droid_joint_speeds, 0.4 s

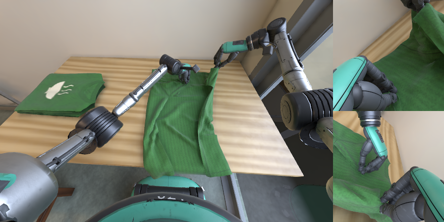R joints 74 23 -21 40 78 -87 -76, 676 -230 914, 12 21 -97, 26 94 24, 0, tips 15 38 125, 22 51 126, 4 49 126, -12 47 122, -28 49 110. L joints 58 2 -44 66 29 -55 20, 659 -83 826, 9 -22 -97, -90 39 -17, 0, tips 14 -39 125, 21 -50 125, 3 -49 126, -13 -47 122, -28 -49 109. Torso joints 211. Base. Head 3 46. Camera 149 4 1249, 57 4 -82, 5 -100 -1

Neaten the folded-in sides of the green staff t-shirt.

[0.00, 0.00, 0.00, 0.00, 0.00, 0.00, 0.00, 1.00, 0.000, 0.000, 0.000, 0.000, 0.000, 0.000, 0.000, 0.000, 0.000, 0.000, 0.000, 0.000, 0.000, 0.000, 0.000, 0.01, -0.03, -0.03, 0.01, -0.07, -0.08, 0.06, 1.00, 0.000, 0.000, 0.000, 0.000, 0.000, 0.000, 0.000, 0.000, 0.000, 0.000, 0.000, 0.000, 0.000, 0.000, 0.000, 0.000, 0.000, 0.000, 0.000, 0.00, 0.00]
